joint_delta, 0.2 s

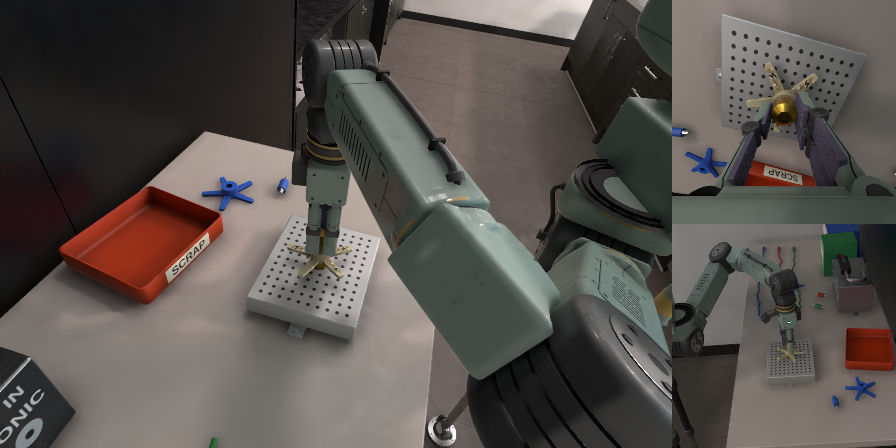R joints -59 110 70 124 -118 -94 -70, 577 -60 99, 0 0 -100, 1 100 0, 28. Torso joints 606. Base. Camera 583 367 511, -4 -74 -67, -100 -3 9

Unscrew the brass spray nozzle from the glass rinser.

R499502500499499500234472 B500500500
